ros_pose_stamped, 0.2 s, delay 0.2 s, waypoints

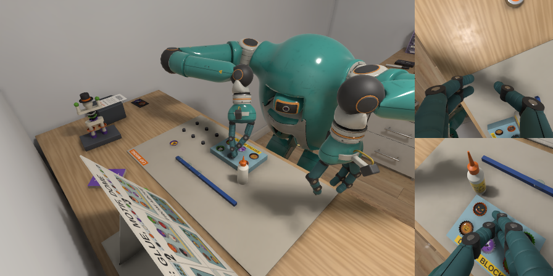R 411 35 56, 34 34 -88, 62 -78 -7, 0, tips 0 23 140, 12 23 157, -12 22 157. L 428 319 117, 0 0 -100, 89 -45 0, 34, tips 0 26 146, 12 -25 147, -12 -25 147. Base. Camera 880 443 557, -51 -63 -59, -75 66 -5
right_pose: {position: {x: 0.4108, y: 0.0355, z: 0.0564}, orientation: {x: -0.918, y: -0.308, z: -0.221, w: 0.114}}
right_gripper: {position: 0.0000}
right_thumb: {thumb_x: 0.0000, thumb_y: 0.0230, thumb_z: 0.1399}
right_index: {index_x: 0.0115, index_y: 0.0233, index_z: 0.1569}
right_middle: {middle_x: -0.0115, middle_y: 0.0219, middle_z: 0.1567}
left_pose: {position: {x: 0.4277, y: 0.3191, z: 0.1172}, orientation: {x: -0.850, y: -0.526, z: 0.001, w: 0.001}}
left_gripper: {position: 0.0342}
left_thumb: {thumb_x: 0.0000, thumb_y: 0.0264, thumb_z: 0.1459}
left_index: {index_x: 0.0115, index_y: -0.0249, index_z: 0.1466}
left_middle: {middle_x: -0.0115, middle_y: -0.0250, middle_z: 0.1467}
base: {forward: 0.0000, left: 0.0000, turn_left: 0.000}

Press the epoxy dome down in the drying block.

right_pose: {position: {x: 0.4123, y: 0.0342, z: 0.0564}, orientation: {x: -0.918, y: -0.309, z: -0.221, w: 0.112}}
right_thumb: {thumb_x: 0.0000, thumb_y: 0.0340, thumb_z: 0.1297}
right_index: {index_x: 0.0115, index_y: 0.0154, index_z: 0.1555}
right_middle: {middle_x: -0.0115, middle_y: 0.0183, middle_z: 0.1569}
left_pose: {position: {x: 0.4272, y: 0.3191, z: 0.1171}, orientation: {x: -0.850, y: -0.527, z: 0.001, w: 0.002}}
left_gripper: {position: 0.0345}
left_thumb: {thumb_x: 0.0000, thumb_y: 0.0266, thumb_z: 0.1461}
left_index: {index_x: 0.0115, index_y: -0.0250, index_z: 0.1465}
left_middle: {middle_x: -0.0115, middle_y: -0.0243, middle_z: 0.1466}
base: {forward: 0.0003, left: 0.0005, turn_left: 0.000}
